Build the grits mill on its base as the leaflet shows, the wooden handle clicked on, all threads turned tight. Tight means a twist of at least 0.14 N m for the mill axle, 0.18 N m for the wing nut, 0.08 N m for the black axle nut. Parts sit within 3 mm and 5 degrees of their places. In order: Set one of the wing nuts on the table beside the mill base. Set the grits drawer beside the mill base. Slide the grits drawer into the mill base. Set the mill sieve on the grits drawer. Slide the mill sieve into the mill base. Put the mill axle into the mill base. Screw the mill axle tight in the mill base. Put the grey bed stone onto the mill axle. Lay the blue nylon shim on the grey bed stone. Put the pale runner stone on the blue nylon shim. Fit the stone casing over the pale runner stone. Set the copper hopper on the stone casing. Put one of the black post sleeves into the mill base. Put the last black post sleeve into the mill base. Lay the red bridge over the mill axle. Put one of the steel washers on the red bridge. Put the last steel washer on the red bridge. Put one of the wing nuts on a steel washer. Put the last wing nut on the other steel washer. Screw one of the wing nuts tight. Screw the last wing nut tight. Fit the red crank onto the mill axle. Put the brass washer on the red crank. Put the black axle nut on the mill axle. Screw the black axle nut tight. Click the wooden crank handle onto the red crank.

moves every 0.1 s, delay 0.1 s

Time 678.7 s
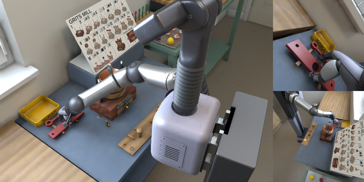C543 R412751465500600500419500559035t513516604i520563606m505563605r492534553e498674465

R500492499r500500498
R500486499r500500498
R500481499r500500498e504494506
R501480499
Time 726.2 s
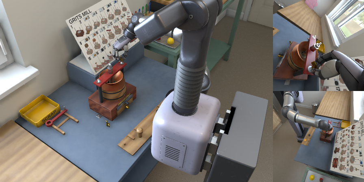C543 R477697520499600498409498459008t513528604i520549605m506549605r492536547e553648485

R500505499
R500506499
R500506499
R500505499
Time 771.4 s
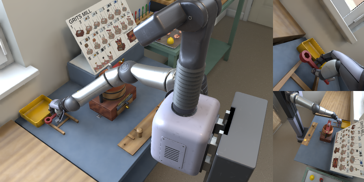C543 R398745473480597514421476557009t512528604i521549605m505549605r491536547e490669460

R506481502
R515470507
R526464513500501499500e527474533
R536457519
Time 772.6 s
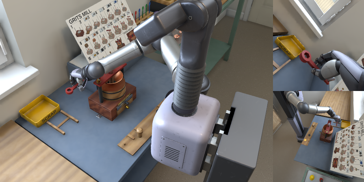C543 R428711490482597514422477558009t512528604i521549605m505549605r491536547e522647483

R548450524
R548450524
R548451525499501499500
R550455526499501499500
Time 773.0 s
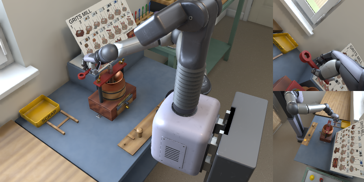C543 R443695498483598514422478558009t512528604i521549605m505549605r491536547e541643485

R552460527499501499500
R555471526499501498500
R555481524499501498500
R550491519499501497500
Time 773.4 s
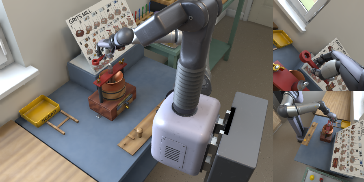C543 R459683506484598513422480559009t512528604i521549605m505549605r491536547e558646483

R541499513
R527510507i497488495m499489495r500501500
R515520503
R506525501
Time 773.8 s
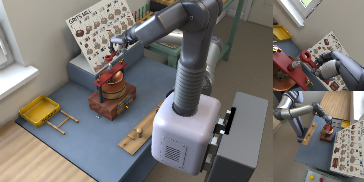C543 R472684511486598512422482560009t512528604i520549605m505549605r491536547e570653479

R502524500
R500517499
hold
hold
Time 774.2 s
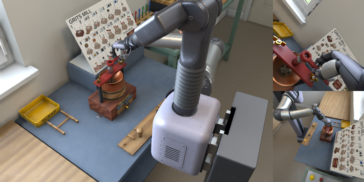C543 R473691511486598512422482560009t512528604i520549605m505549605r491537547e572655478

hold
R500499499
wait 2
R498501500499499500500
R497502500499498500500
R497503501499497500500
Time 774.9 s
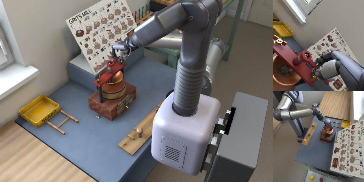C543 R473691511486598512422482560009t512528604i520549605m505549605r491537547e572655478

hold
R499500500500498500500
hold
R499499499
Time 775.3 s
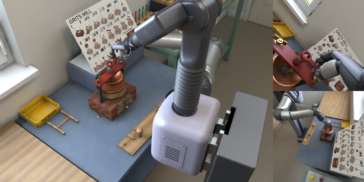C543 R472692511486598510420482558009t512528604i520549605m505549605r491537547e571654479

hold
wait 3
R499501499
R499503499500500501500
R500503500
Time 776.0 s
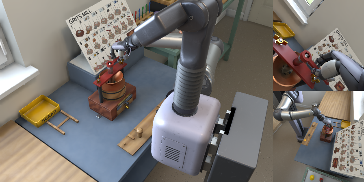C543 R472692511486598510420482558009t512528604i520549605m505549605r491537547e571654479

R500502500t502523491
R500501500
R499501499
R498500498
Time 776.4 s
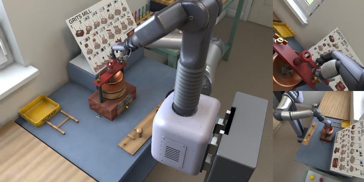C543 R472693512485598510420482558009t512528604i520549605m505549605r491537547e571654479

R499500497
hold
R501500498
R501500500
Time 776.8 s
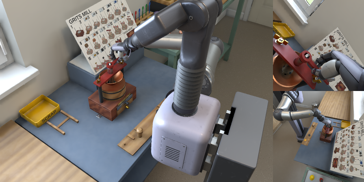C543 R472694511485598510420482558009t512528604i520549605m505549605r491537547e571654479

hold
hold
hold
hold
R499501499
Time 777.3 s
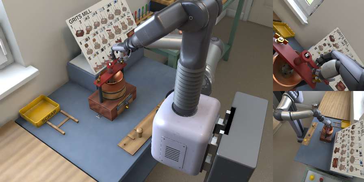C543 R472694512485598510420482558009t512528604i520549605m505549605r491537547e571654479

R499502499
R499504499
R500504499t502518493i498491497m500492497
R500503499t500506498i499497499m500497499
